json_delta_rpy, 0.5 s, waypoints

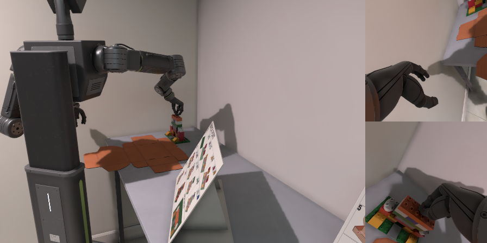R 611 -293 154, 2 0 -100, 60 -80 1, 0, tips 11 34 104, 19 35 103, 4 39 103, -9 35 51, -18 34 46. L 338 200 134, 0 0 -100, -100 0 0, 49, tips 13 -8 104, 20 -70 106, 5 -70 105, -8 -34 55, -18 -33 50. Base. Camera -958 -773 570, 93 26 -27, 27 -96 0

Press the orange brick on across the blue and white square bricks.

{"right": {"position": {"x": -2.2, "y": 2.7, "z": 13.1}, "rotation": {"roll": 0.0, "pitch": 1.0, "yaw": 0.1}, "thumb": {"thumb_x": -1.0, "thumb_y": -1.3, "thumb_z": -0.5}, "index": {"index_x": 5.6, "index_y": 11.0, "index_z": 3.5}, "middle": {"middle_x": -1.5, "middle_y": 8.1, "middle_z": 3.5}, "ring": {"ring_x": 0.0, "ring_y": -1.0, "ring_z": 1.0}, "little": {"little_x": 0.8, "little_y": 0.8, "little_z": -0.5}}, "left": {"position": {"x": 4.5, "y": -1.9, "z": -1.2}, "rotation": {"roll": 0.1, "pitch": 0.3, "yaw": 0.0}, "grip": 0.61, "thumb": {"thumb_x": 0.1, "thumb_y": -0.1, "thumb_z": 0.0}, "index": {"index_x": -0.8, "index_y": -0.3, "index_z": 0.0}, "middle": {"middle_x": 0.3, "middle_y": -0.2, "middle_z": 0.0}, "little": {"little_x": 0.0, "little_y": -0.3, "little_z": -0.3}}, "base": {"forward": 0.1, "left": 0.0, "turn_left": 0.0}}
